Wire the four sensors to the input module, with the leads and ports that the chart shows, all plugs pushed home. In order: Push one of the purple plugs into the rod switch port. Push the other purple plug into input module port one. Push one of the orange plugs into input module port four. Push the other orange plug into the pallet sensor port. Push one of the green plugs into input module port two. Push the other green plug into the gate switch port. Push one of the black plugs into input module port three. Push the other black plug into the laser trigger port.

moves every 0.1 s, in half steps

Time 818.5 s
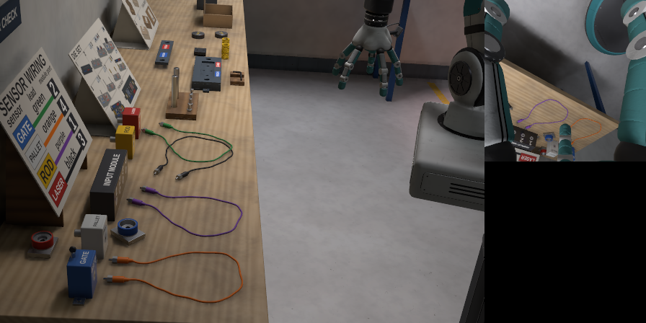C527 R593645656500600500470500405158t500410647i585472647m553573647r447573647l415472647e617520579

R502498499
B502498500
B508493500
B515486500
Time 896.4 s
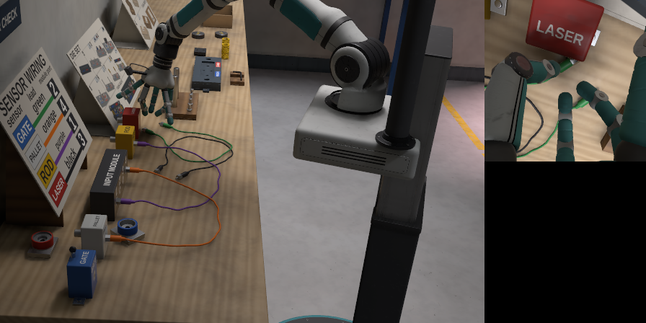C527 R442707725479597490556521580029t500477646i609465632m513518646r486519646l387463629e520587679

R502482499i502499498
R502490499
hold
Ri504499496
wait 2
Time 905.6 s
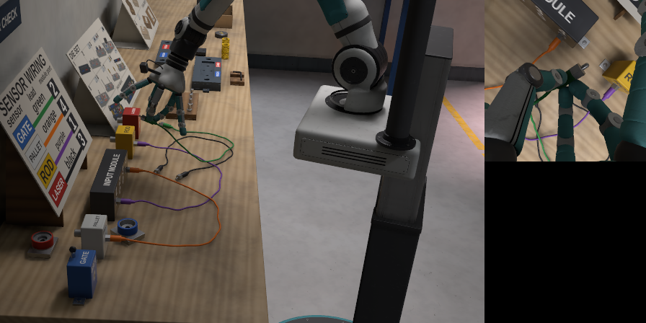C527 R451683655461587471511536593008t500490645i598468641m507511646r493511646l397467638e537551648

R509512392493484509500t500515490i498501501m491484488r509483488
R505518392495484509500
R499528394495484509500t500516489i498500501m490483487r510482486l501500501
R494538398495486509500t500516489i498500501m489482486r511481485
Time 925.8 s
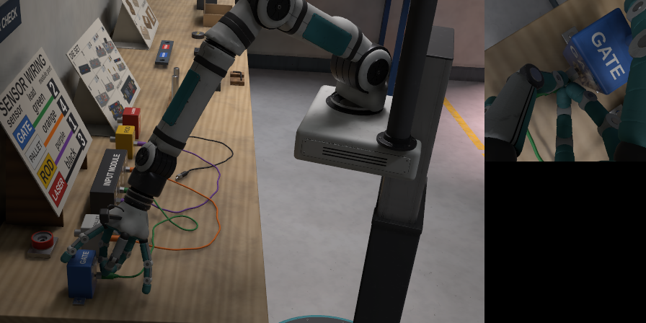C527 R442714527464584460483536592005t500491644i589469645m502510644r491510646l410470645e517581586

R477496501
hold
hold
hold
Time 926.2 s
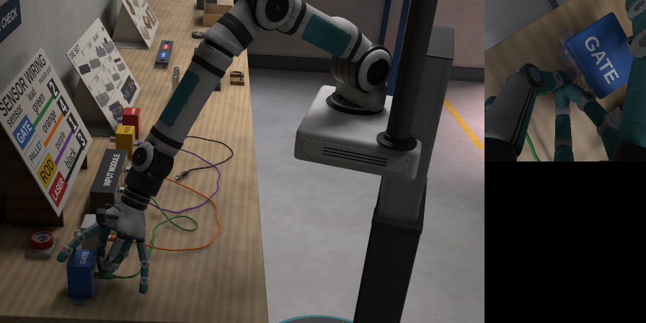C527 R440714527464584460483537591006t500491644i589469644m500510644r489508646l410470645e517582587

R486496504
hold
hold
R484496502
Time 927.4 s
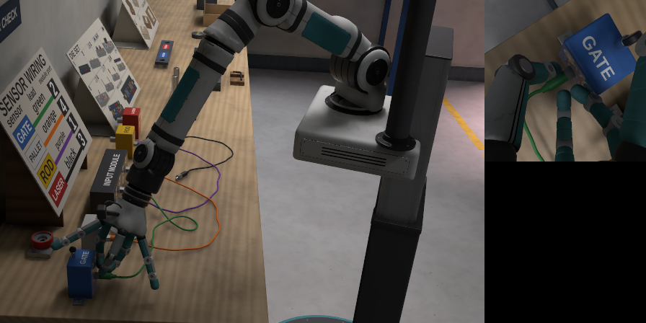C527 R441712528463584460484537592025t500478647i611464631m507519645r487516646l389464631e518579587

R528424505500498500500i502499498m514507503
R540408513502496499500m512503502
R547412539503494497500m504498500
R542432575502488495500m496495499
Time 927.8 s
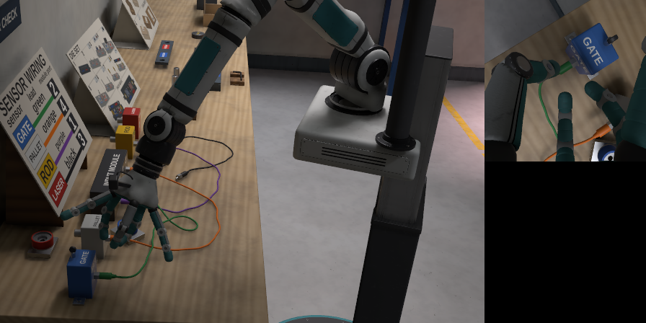C527 R448694531465584460482536591036t500477647i613463629m521524648r487518647l388463629e527565593

R535456605503484492500m493495499
R530474618505482491500m494496499
R527486621507480491500
R527492621509478490500
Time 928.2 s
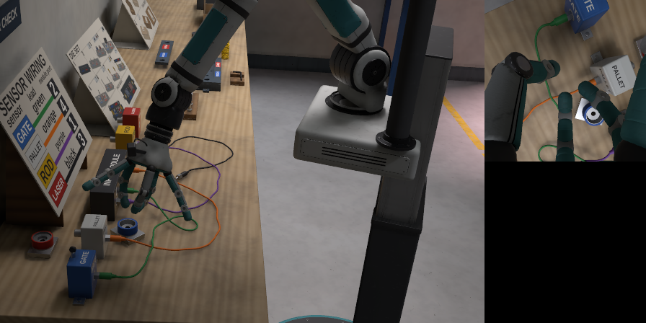C527 R454688554475587458472535589030t500477647i613463629m514519647r486518647l388463629e531556606

R528494623509476490500
R529498622509474490500
R529498622511474489500
R527498621512474488500
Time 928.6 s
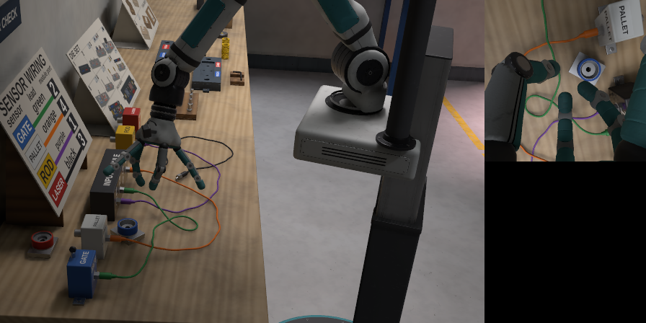C527 R460688579488591460458532585030t500477647i613463629m514519647r486518647l388463629e532553618

R527498621512472488500
R527498621513472490500
R527498621512474493500
R527498621514474492500
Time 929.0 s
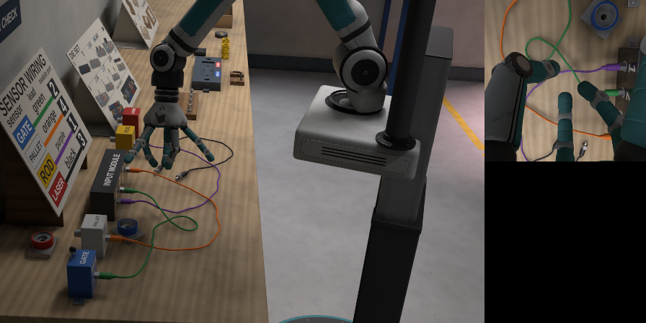C527 R465688604501594466444529578030t500477647i613463629m514519647r486519647l388463629e532552627

R529498620514474492500
R527500621515474494500
R529506620513474495500
R528516618513476495500
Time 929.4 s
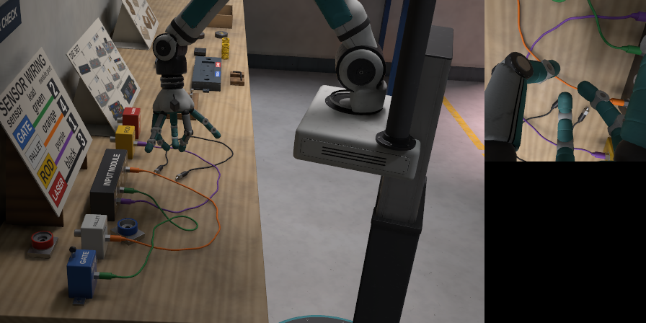C527 R471688629511596476431525568030t500477647i613463629m514519647r486519647l388463629e532552635

R527528617513480495500
R525542611512482497500
R524550598510484498500
R521552582508486499500
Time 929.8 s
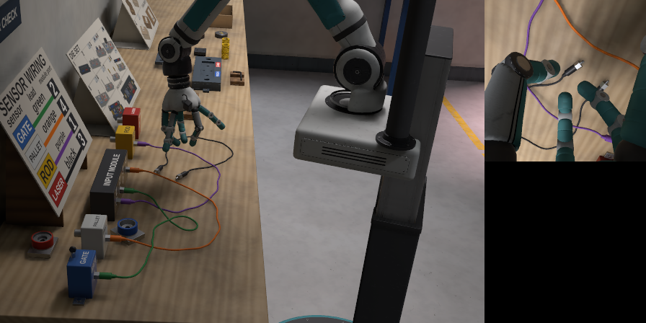C527 R476697652516597484423522560030t500477647i613463629m514519647r486519647l388463629e528557644

R517544562506490500500
R511530541
R507516523
hold
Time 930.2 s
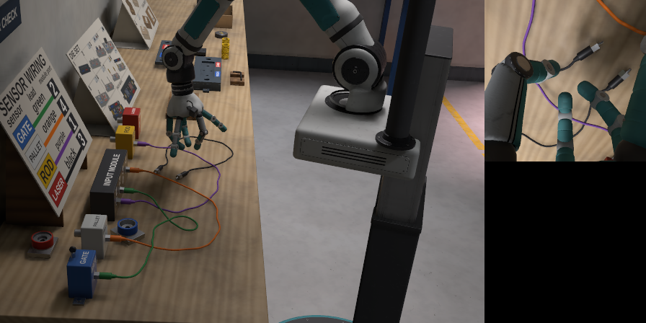C527 R478704662517598487421521557030t500477647i613463629m514519647r486519647l388463629e525561649

R503500503502500499500
R503498501
hold
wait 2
R503498503
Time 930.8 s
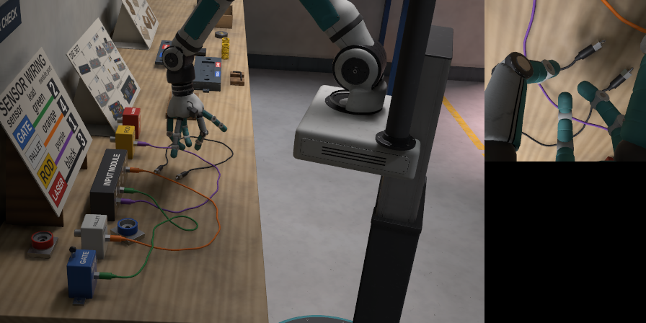C527 R478704662517598488421521557030t500477647i613463629m514519647r486519647l388463629e525561649

hold
hold
R503500501
hold
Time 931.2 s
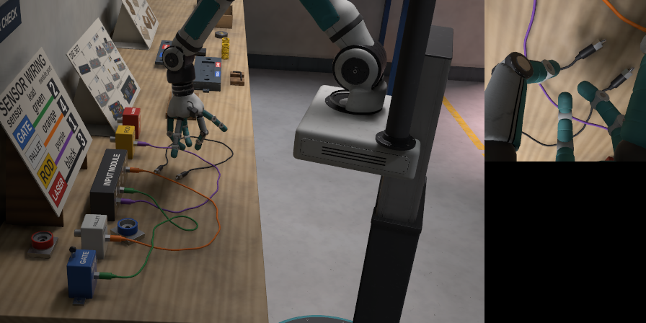C527 R478704662517598488421521557030t500477647i613463629m514519647r486519647l388463629e525561649

hold
R498506496
R494516492
R487530484
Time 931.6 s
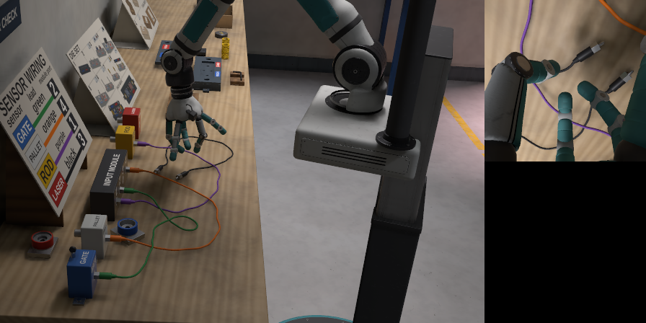C527 R477707661518598488421521557030t500477647i613463629m514519647r486519647l388463629e523562649

R482542477
R482552477501498502500
R489554483
R494548490
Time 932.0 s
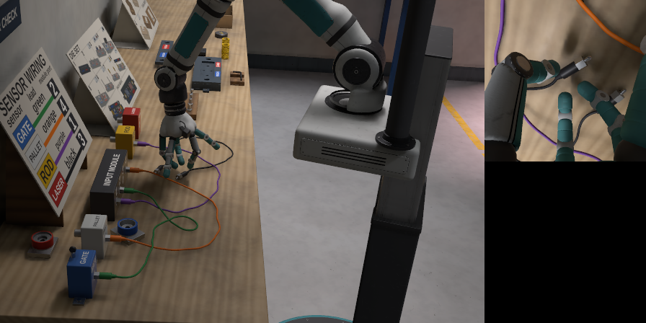C527 R473718657518598488420521556030t500477647i613463629m514519647r486519647l388463629e516570648

R498540496
R500526500
R503516501t500501500m499499500r501499500
R503508501t500505500m497496500r503496500
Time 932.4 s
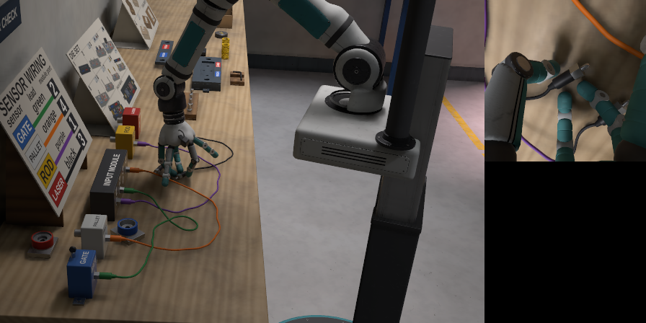C527 R473723656517598488420520556028t500478647i613463629m513517646r487517646l388463629e513574649

hold
R504506500t500505500m497497501r503497501
Rt500505500m497497501r503497501
Rt500505500m498498501r503498501
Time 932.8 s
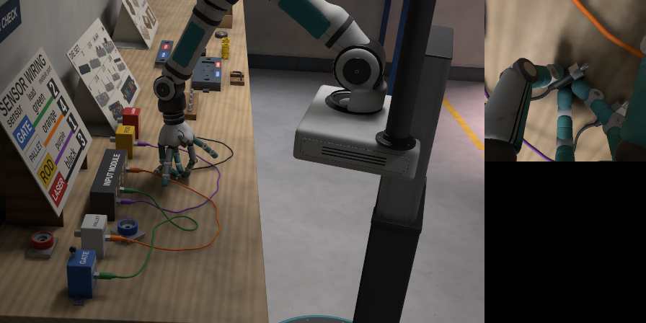C527 R472723657516598489420520557015t500483647i613463629m509512646r491512646l388463629e513574649

Rt500501500m497497501r501499501
Rt500502499m499500500r501500500
Rt500507496i499501501m497497497r503497497l501501502
Ri498501502m498498498l502501503
Rt500508496i498501502m498497498r503496498l504501504
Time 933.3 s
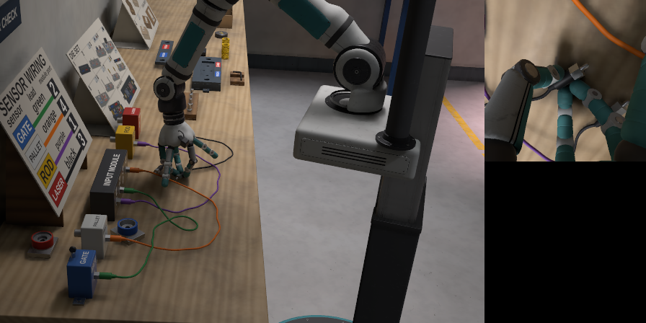C527 R473723656517598489420520557012t500484647i612464630m508511646r492511645l388464630e512574649

R506502500t500507497i497501502l503501503
R504490500r502496499l501500501
R503472501500502500500i498501502
R501444502496506502500i498501502m499496498r501495498
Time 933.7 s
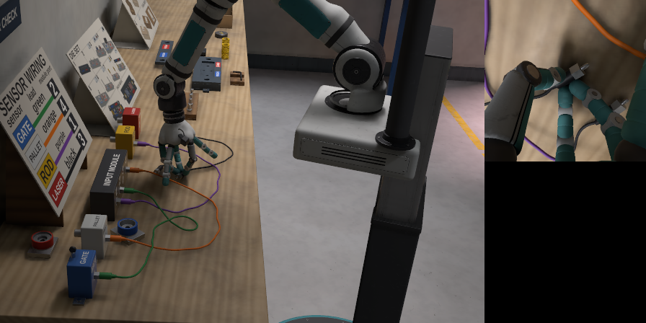C527 R473721656517598488420520557010t500487646i609465632m507510646r493511646l391464633e514573648

R501422502494512500500m498496498
R497410497488524503500m498495498r502495497l501500501
R491410489482534503500t500505497i498500501m497495497r503494496
R479422476476542506500t500506497i497500502m497494497r503493496
